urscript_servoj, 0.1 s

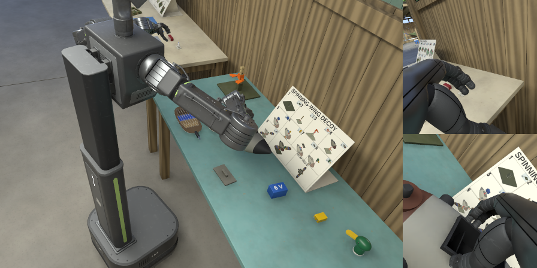R joints 43 79 -71 128 31 -54 65, 432 -291 993, 1 0 -100, 100 3 1, 46, tips 13 10 105, 20 69 105, 5 69 105, -8 35 47, -18 35 43. L joints -4 60 2 113 19 -49 85, 546 427 1086, 57 -22 -79, -66 -69 -29, 50, tips 12 -7 104, 20 -70 105, 6 -70 105, -8 -34 55, -18 -33 50. Torso joints 853. Base. Camera -448 -948 1888, 52 53 -67, 76 -65 8
servoj([0.7555, 1.3740, -1.2330, 2.2419, 0.5369, -0.9425, 1.1401]) # right
rq_move(108) # right
set_thumb([0.013, 0.010, 0.105]) # right
set_index([0.020, 0.069, 0.105]) # right
set_middle([0.005, 0.069, 0.105]) # right
set_ring([-0.008, 0.035, 0.047]) # right
set_little([-0.018, 0.035, 0.043]) # right
servoj([-0.0663, 1.0542, 0.0291, 1.9636, 0.3379, -0.8522, 1.4911]) # left
rq_move(96) # left
set_thumb([0.012, -0.007, 0.104]) # left
set_index([0.020, -0.070, 0.105]) # left
set_middle([0.006, -0.070, 0.105]) # left
set_ring([-0.008, -0.034, 0.055]) # left
set_little([-0.018, -0.033, 0.050]) # left
set_torso([0.853])
set_base([0.000, 0.000, 0.0000])

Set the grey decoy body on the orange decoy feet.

servoj([0.7576, 1.3755, -1.2312, 2.2484, 0.5384, -0.9486, 1.1409]) # right
rq_move(155) # right
set_thumb([0.015, 0.035, 0.099]) # right
set_index([0.019, 0.056, 0.103]) # right
set_middle([0.005, 0.057, 0.102]) # right
servoj([-0.0715, 1.0552, 0.0333, 1.9632, 0.3390, -0.8485, 1.4916]) # left
rq_move(97) # left
set_thumb([0.012, -0.008, 0.104]) # left
set_index([0.019, -0.070, 0.105]) # left
set_ring([-0.008, -0.034, 0.056]) # left
set_base([0.031, 0.012, 0.1199])
